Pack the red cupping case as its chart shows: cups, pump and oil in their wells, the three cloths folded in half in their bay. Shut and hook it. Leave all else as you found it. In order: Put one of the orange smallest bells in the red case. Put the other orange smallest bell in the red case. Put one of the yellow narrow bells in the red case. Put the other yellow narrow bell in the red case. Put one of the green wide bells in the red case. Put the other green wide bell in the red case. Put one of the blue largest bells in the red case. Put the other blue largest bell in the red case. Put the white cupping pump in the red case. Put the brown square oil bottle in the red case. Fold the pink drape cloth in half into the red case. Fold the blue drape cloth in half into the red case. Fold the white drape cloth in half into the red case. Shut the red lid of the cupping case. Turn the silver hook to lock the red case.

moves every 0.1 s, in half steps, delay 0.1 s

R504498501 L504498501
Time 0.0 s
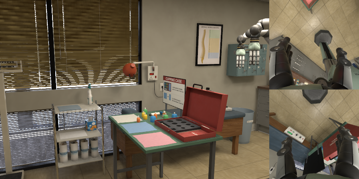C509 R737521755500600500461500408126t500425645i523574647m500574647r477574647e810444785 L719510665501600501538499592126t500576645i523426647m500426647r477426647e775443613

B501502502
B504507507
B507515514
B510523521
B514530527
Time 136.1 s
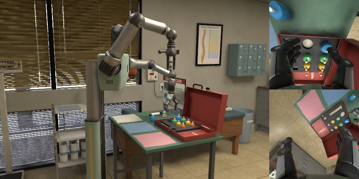C509 R566521653500600500518500598126t500425645i523574647m500574647r477574647e501444607 L579619754500600500593500537077t500548645i523453647m500454647r477453647e534519807

L403496517
L408502518e450498535
L417512516
L427520514
L439522511
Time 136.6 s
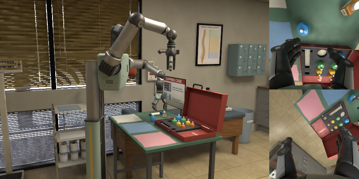C509 R566521653500600500518500598126t500425645i523574647m500574647r477574647e502444607 L555621759500600500592500538077t500548645i523453647m500453647r477453647e519520817

L451520509
L464514504
L476508503
L486504501
hold
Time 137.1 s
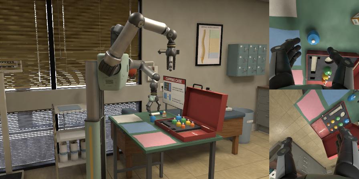C509 R566521653500600500518500598126t500425645i523574647m500574647r477574647e502444607 L545625761500600500592500538077t500548645i523453647m500453647r477453647e515521819

hold
hold
L498508498
L496522499
L494534499
L494542499
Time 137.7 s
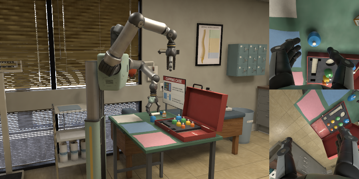C509 R566521653500600500518500598126t500425645i523574647m500574647r477574647e502444607 L544630761500600500592500538077t500548645i523453647m500453647r477453647e516523819

L496542501
L496538499
L496536499
L496536499
L498530498e516506490
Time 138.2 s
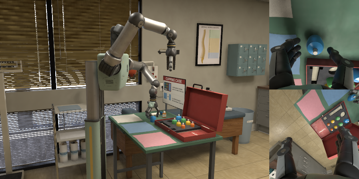C509 R566521653500600500518500598126t500425645i523574647m500574647r477574647e502444607 L544642762500600500593500538077t500548645i523453647m500453647r477453647e519527817

L498520498
L498510498
hold
hold
hold
Lt500496500i500503500m500503500r500503500
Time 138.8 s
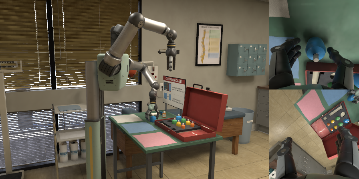C509 R566521653500600500518500598126t500425645i523574647m500574647r477574647e502444607 L543645762500600500593500538077t500548645i523453647m500454647r477453647e520527816

Lt500495500i500505500m500505500r500505500
L500498498
Lt500496500i500505500m500505500r500505500
Lt500496500i500505500m500505500r500505500
Lt500496500i500505500m500505500r500505500
Lt500495500i500505500m500505500r500505500
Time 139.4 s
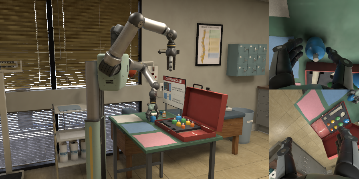C509 R566521653500600500518500598126t500425645i523574647m500574647r477574647e502444607 L544645761500600500593500538063t500542645i523461647m500461647r477461647e520527816

Lt500495500i500505500m500505500r500505500
Lt500495500i500505500m500505500r500505500
Lt500495500i500505500m500505500r500505500
Lt500495500i500505500m500505500r500505500
Lt500501500i500505500m500501500r500505500
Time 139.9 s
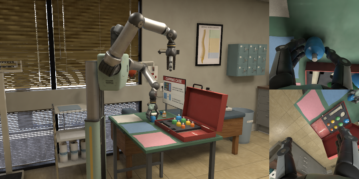C509 R566521653500600500518500598126t500425645i523574647m500574647r477574647e502444607 L544645761500600500593500538053t500537645i523467647m500466647r477467647e520527816

Lt500501500i500505500r500505500
Li500505500r500506500
Li500505500r500506500
Li500505500r500506500
Li500502500r500506500
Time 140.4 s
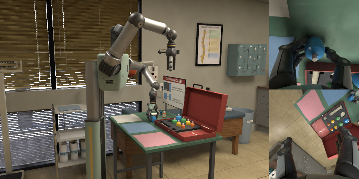C509 R566521653500600500518500598126t500425645i523574647m500574647r477574647e502444607 L544645761500600500593500538054t500538645i523474647m500466647r477476647e520527816

Li500500499r500506500
Lr500506500
Lt500497499i500503499m500502499r500501499
Lt500492498i500505499m500504499r500502498
Lt500488498i500507499m500506499r500504498
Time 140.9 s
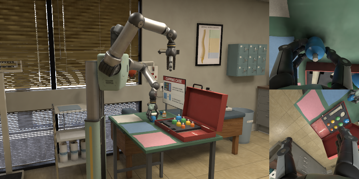C509 R566521653500600500518500598126t500425645i523574647m500574647r477574647e502444607 L544645761500600500593500538053t500538645i523475646m500468646r477479647e520527816

Lt500488498r500505498
Lm500506499r500506499
hold
Li500506499
hold
L498492498
L498480498
L498466498
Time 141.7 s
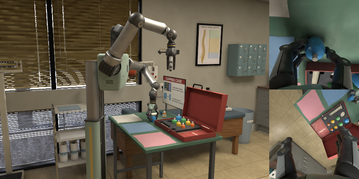C509 R566521653500600500518500598126t500425645i523574647m500574647r477574647e502444607 L544645762500600500593500538051t500537645i523476647m500468646r477480647e520527816

L498452498
L500444498
L498438498
L500438498
L503442497
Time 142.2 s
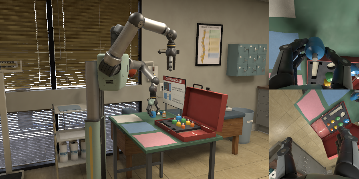C509 R566521653500600500518500598126t500425645i523574647m500574647r477574647e502444607 L544630761500600500592500538051t500537645i523476647m500468646r477480647e515522819

L512452491
L525462482
L545474472
L565488461
L580496452e581494448
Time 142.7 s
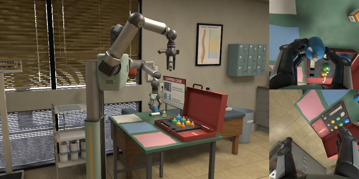C509 R566521653500600500518500598126t500425645i523574647m500574647r477574647e502444607 L552620757500600500592500538051t500537645i523476647m500468646r477480647e523520815

L579500450
L576500453
L561504462
L549512471
L532520479
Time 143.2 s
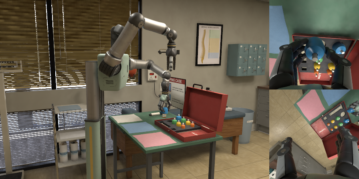C509 R566521653500600500518500598126t500425645i523574647m500574647r477574647e501444608 L571620746499600500592501538051t500537645i523476647m500468646r477480647e537520804

L525528482
L521534485
L518538488
L514540489
L512536489i500507498
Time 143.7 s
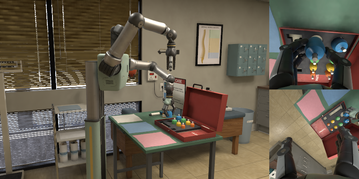C509 R566521653500600500518500598126t500425645i523574647m500574647r477574647e501444608 L579629742499600500592501538051t500537645i523476647m500468646r477480647e543524796

L509526492
L505514493
hold
L498500498
hold
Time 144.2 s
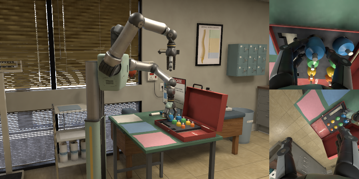C509 R566521653500600500518500598126t500425645i523574647m500574647r477574647e501444608 L581636740500600500592500538051t500537645i523476646m500468646r477480647e546528793

hold
L496498501
L495500503
L495504503
L496506501
L498508498
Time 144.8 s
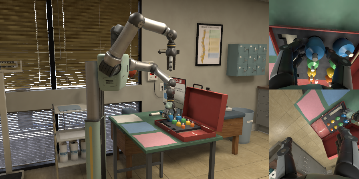C509 R566521653500600500518500598126t500425645i523574647m500574647r477574647e501444608 L581637741500600500592500538051t500537645i523476646m500468646r477480647e545528793

L497508497
L498510498
L498510498
L498508498
L498504498
